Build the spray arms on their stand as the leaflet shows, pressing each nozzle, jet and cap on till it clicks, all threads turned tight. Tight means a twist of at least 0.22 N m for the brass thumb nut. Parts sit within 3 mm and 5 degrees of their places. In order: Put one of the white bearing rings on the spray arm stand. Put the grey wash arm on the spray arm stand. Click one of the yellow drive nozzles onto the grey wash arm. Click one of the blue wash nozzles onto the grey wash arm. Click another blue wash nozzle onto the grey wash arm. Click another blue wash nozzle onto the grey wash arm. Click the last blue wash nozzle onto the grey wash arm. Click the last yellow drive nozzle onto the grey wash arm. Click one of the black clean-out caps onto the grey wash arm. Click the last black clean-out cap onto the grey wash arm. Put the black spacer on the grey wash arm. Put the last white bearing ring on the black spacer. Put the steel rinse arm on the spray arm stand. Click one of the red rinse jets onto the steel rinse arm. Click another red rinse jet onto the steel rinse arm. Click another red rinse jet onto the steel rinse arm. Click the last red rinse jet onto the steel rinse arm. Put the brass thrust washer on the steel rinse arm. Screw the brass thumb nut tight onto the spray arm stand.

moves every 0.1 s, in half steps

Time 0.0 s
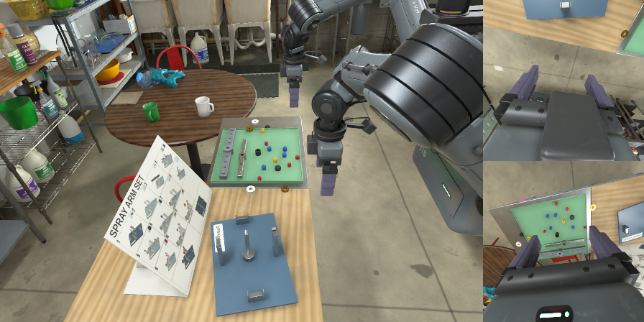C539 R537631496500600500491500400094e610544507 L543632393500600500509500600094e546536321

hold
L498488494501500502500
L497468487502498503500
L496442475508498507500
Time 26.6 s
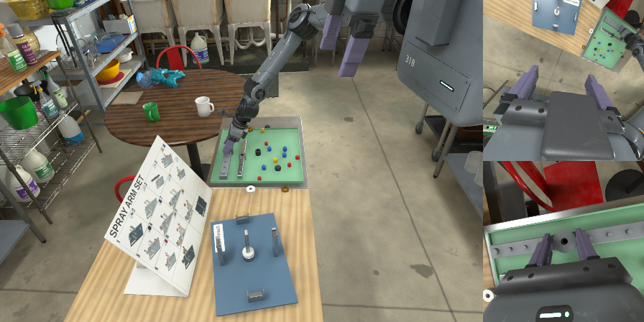C539 R469697521450587504509501600044e550579533 L543558396483598511487487598094e579483315

R500500500500500500490
R500500500500500500490
R500500500500500500490
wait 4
R500476500
R500450500
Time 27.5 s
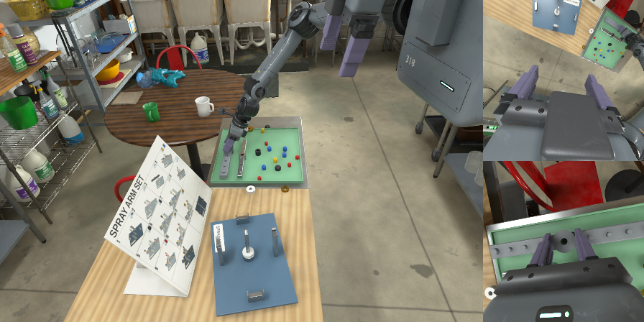C539 R470694521450587504509501600043e551577534 L543558396483598511487487598094e579483315

R498424494
R502412480
R505412458
R508422438
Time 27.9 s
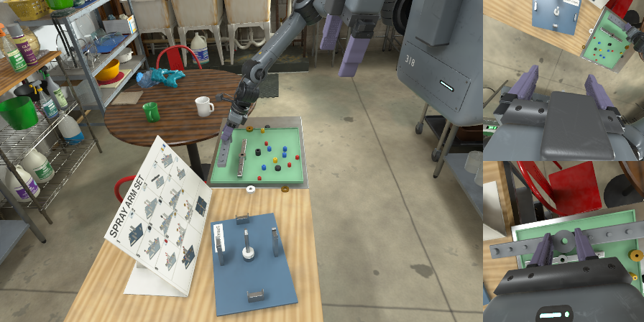C539 R471676515450587504509501600043e556568541 L543558396483598511487487598094e579483315

R511442416500496500500
R512460405500494500500e483490491
R513474396500492500500e470494481
R513480396500494500500
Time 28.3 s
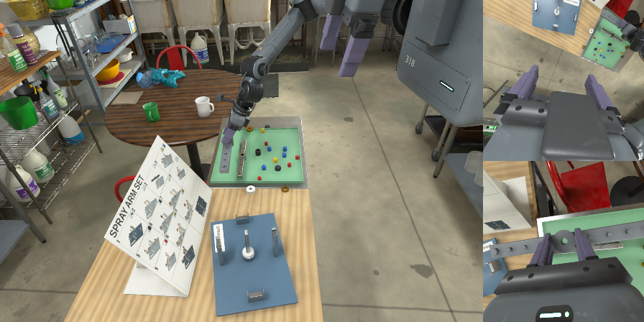C539 R473668496450587502505500600043e553565540 L543558396483598511487487598094e579483315

R516482397500496500500
R515482395500494500500
R513484396499494498500
R514484398499496498500e452506454
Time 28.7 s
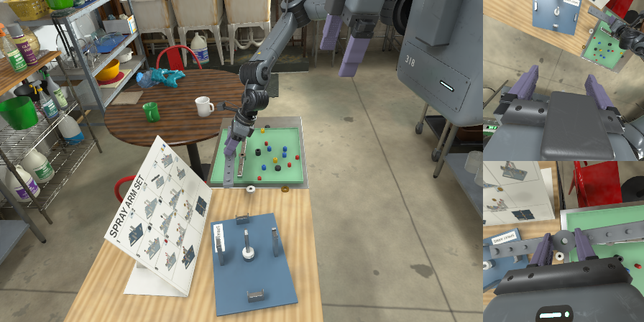C539 R476664474450587500501500600043e544567532 L543558396483598511487487598094e579483315

R514482398500494500500e449504448
R513482396500494500500e449506441
R514482398500496500500
R516482397500496500500
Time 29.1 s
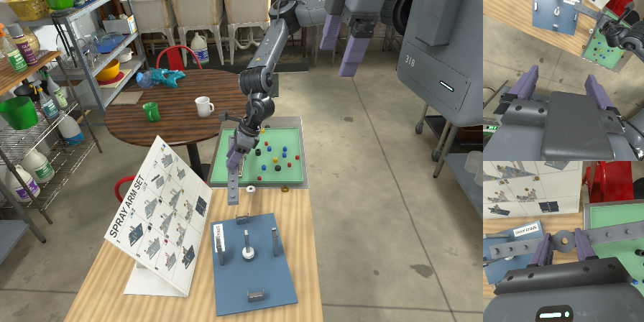C539 R480660448450587498497500600043e533569519 L543558396483598511487487598094e579483315

R516484397500494500500
R513482396500494500500
R514482398500496500500
R514482398500496500500e464502409
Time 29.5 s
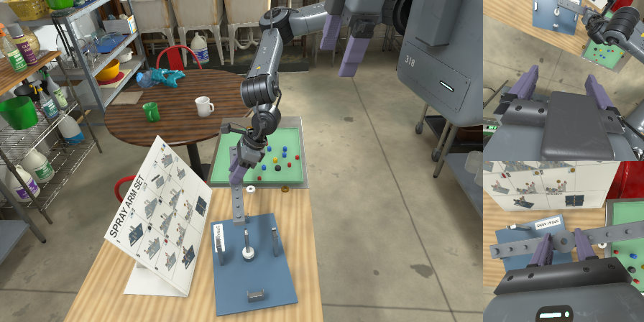C539 R484656425450587496493500600043e524571501 L543558396483598511487487598094e579483315

R516482397500494500500e470500409
R514482398500494500500e477502409
R514482398499494498500e483498407
R514486398
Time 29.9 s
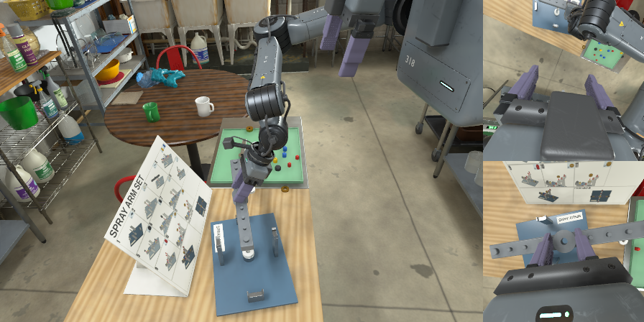C539 R487653403451587494489501599043e519571481 L543558396483598511487487598094e579483315

R513504406498496501500
R515526418498494501500
R509542450
R502544480
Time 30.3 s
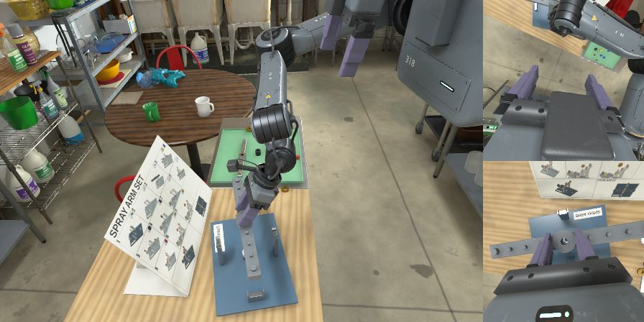C539 R489658388451587492486501599043e520575465 L543558396483598511487487598094e579483315

R500528500
R500508503500500500500
R500500500
hold
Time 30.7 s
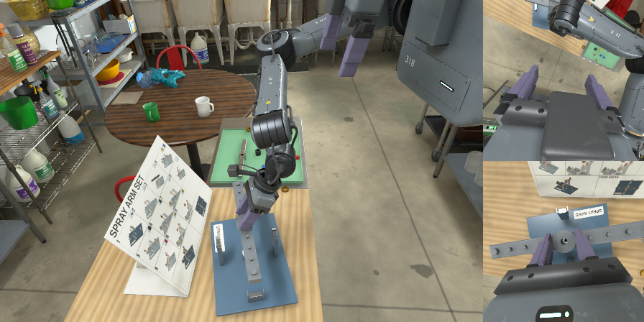C539 R489661388451587492486501599043e520577464 L543558396483598511487487598094e579483315

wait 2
R498502501
R498506501
R500510500
R500514500
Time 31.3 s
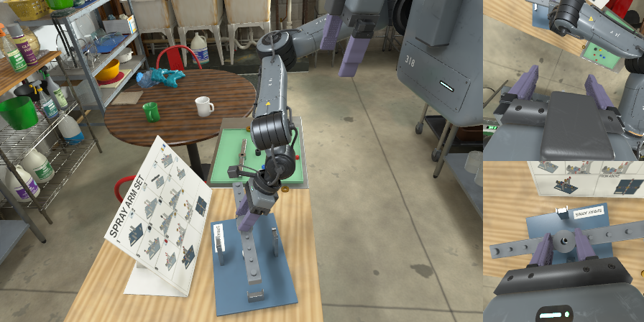C539 R489663388451587492487501599043e520577464 L543558396483598511487487598094e579483315

R500520500
R501524502
R500524500
R500522500
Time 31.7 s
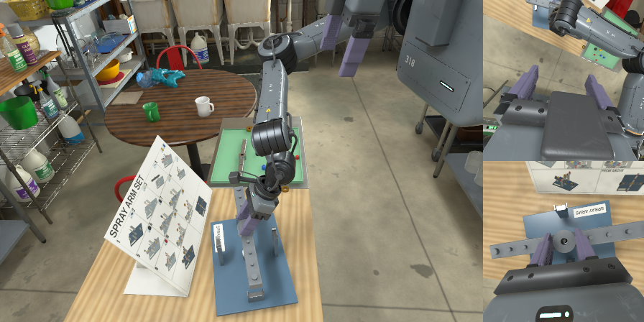C539 R489667388451587492487501599043e521580464 L543558396483598511487487598094e579483315

R500514500
hold
hold
hold
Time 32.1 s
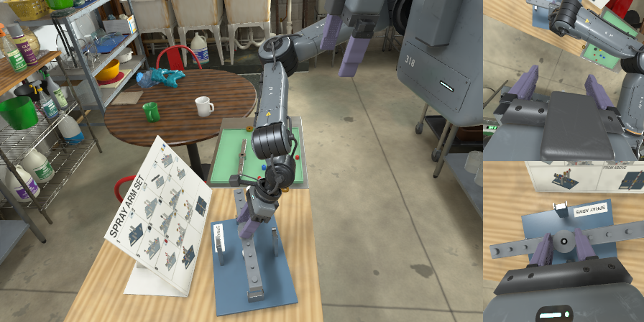C539 R489670388451587492486501599043e522581464 L543558396483598511487487598094e579483315

R500518500
R500540500
R500554500
R500560500
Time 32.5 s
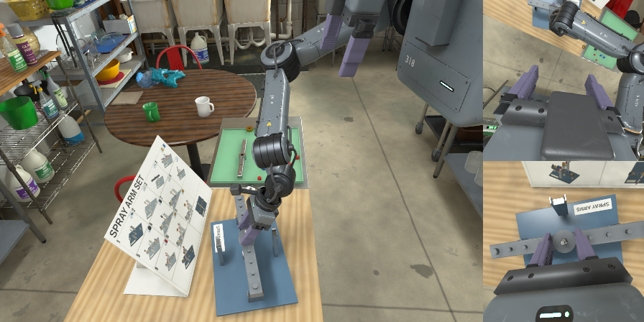C539 R489679388451587493487501599043e523584462 L543558396483598511487487598094e579483315

R500552500
R500540500
R500526500
R500518500
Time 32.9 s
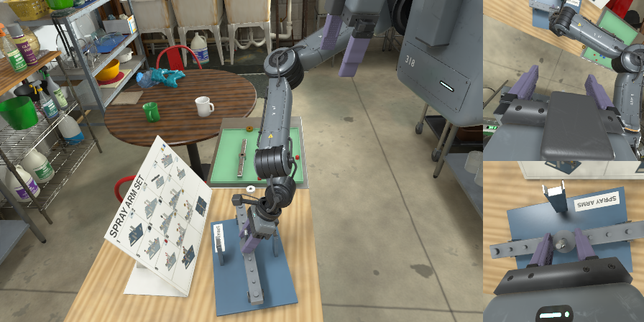C539 R489687388451587492487501599043e525588460 L543558396483598511487487598094e579483315

R500516500
R500514500
R500508500
hold
hold
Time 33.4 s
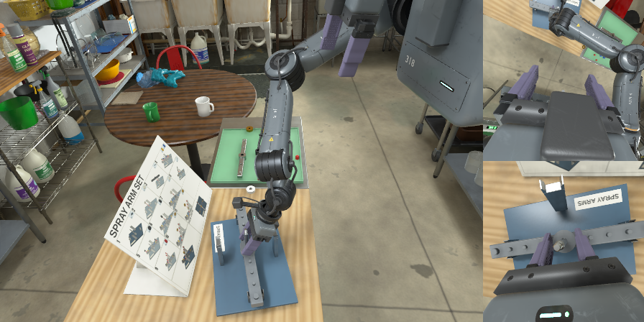C539 R489689388451587493487501599043e526589460 L543558396483598511487487598094e579483315

R500502500500500500510
R500502500500500500509
hold
hold
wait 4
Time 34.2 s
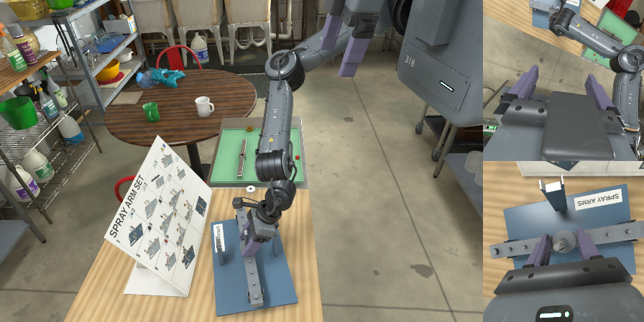C539 R489690388451587493487501599052e526590460 L543558396483598511487487598094e579483315

R500478500
R500452500
R498428501e483464514
R501412504
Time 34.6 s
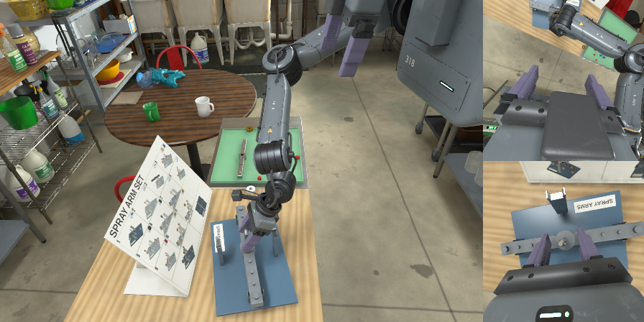C539 R489680388451587492487501599052e523585462 L543558396483598511487487598094e579483315

R504406518
R508414539500502500481
R516442566
R524474586
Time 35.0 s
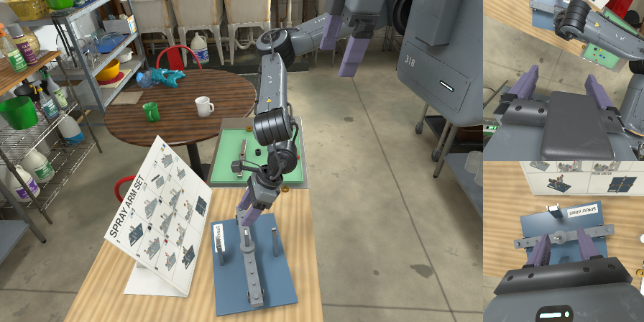C539 R491663396450587492487502599052e520577473 L543558396483598511487487598094e579483315

R526500599
R526518599502502499500
R526526596
R526528596e524494590
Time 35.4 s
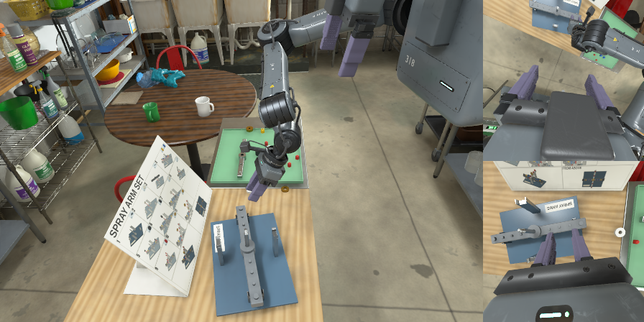C539 R497665418451587493488501599033e523577493 L543558396483598511487487598094e579483315

R526526599500502500500e530488591
R525526597
R525526594
R526526596
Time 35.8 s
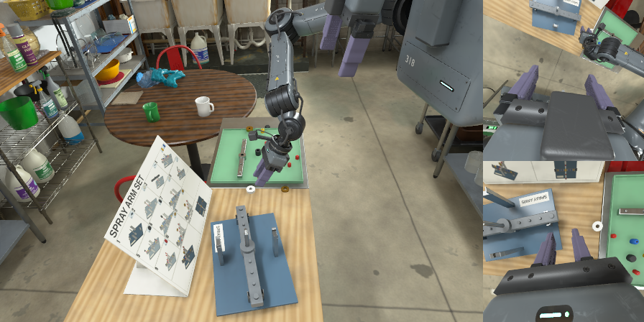C539 R502671439451587494489501599033e531575513 L543558396483598511487487598094e579483315

R526526596500502500500
R526526596
R525526594
R524526596e575490571
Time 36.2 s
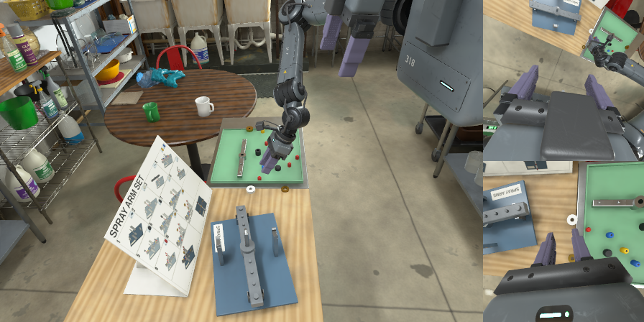C539 R508676460451587494490501599033e545571531 L543558396483598511487487598094e579483315

R526526596e580494564
R528526595500502500500e584496559
R524524596
R524526596
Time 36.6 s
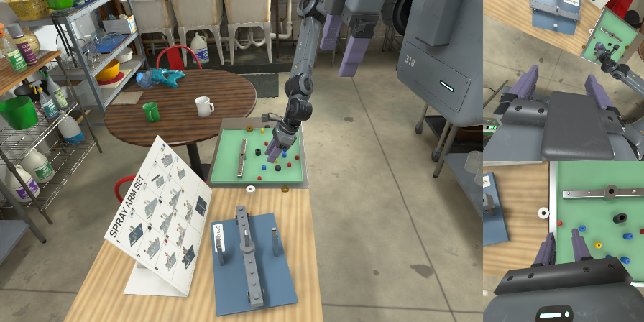C539 R514682482451587495491501600033e562570544 L543558396483598511487487598094e579483315

R524528593e566492532
R524530586501502502500e554496524
R518536559e521504507
R506536528
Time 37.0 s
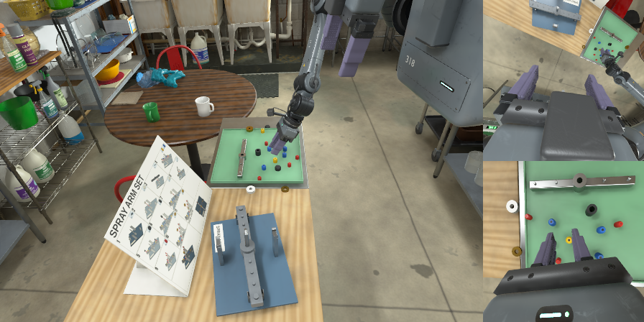C539 R519689499450587496492500600033e572569549 L543558396483598511487487598094e579483315

R501524507
hold
R500502500
hold
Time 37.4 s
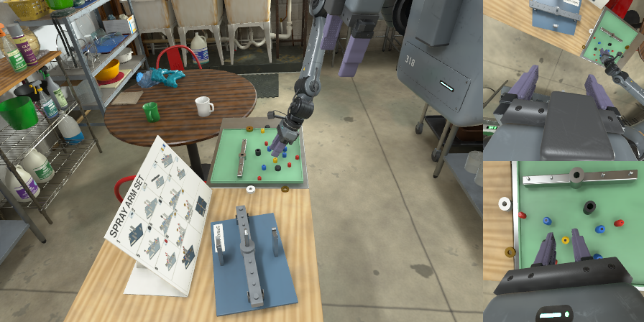C539 R519692500450587496492500600033e571570548 L543558396483598511487487598094e579483315

R500504500
R500518500
R500534500
R499540498
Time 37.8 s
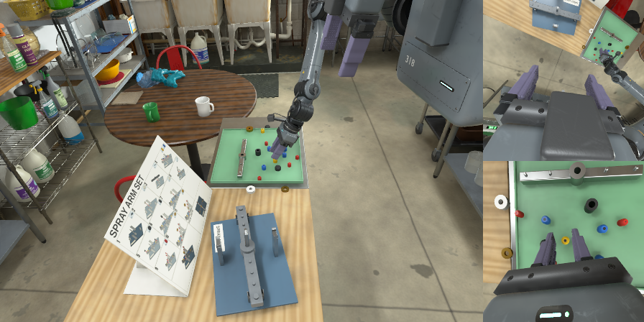C539 R519696500450587496492500600033e569573547 L543558396483598511487487598094e579483315

R500538500e490528487
R501526502e499522493
R503514500
hold
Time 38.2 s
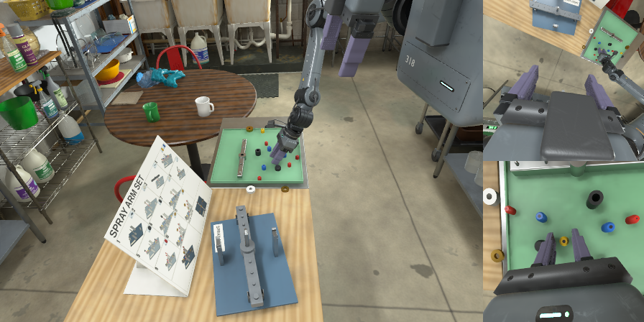C539 R519702501450587496492500600033e568577545 L543558396483598511487487598094e579483315

hold
R500500500500500500467
hold
hold
hold
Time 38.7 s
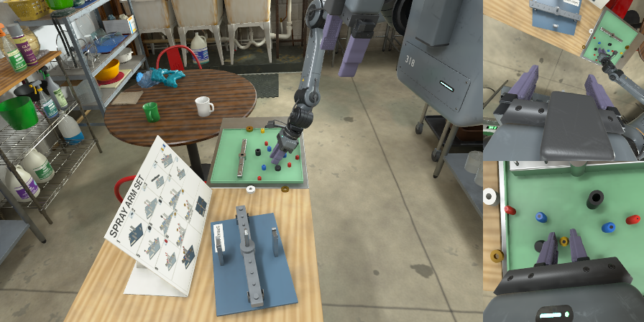C539 R519702500450587496492500600019e568577545 L543558396483598511487487598094e579483315

hold
hold
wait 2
R499478496
R497458487500498500500
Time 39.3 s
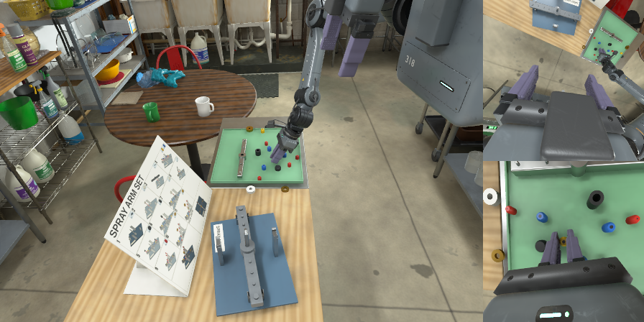C539 R519700500450587496492500600017e568576545 L543558396483598511487487598094e579483315

R493454465500494500500
R486460437500490500500
R484466414500488500500
R481472401500488500500
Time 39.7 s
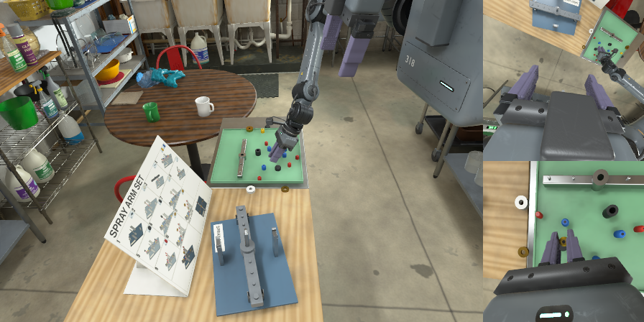C539 R516691488450586493485500599017e567575545 L543558396483598511487487598094e579483315

R482474395499488498500e451516470
R480474396499486498500e447516465
R480474399500486500500e446518461
R481474398500486500500e446518456
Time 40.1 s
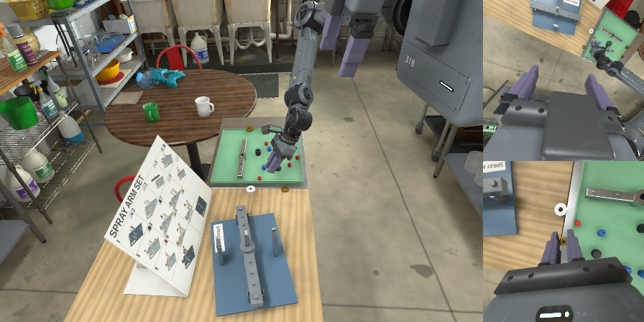C539 R512686465452587488475500597017e556578538 L543558396483598511487487598094e579483315

R482474395500486500500
R480474396500486500500
R481474398500488500500
R481474398500488500500
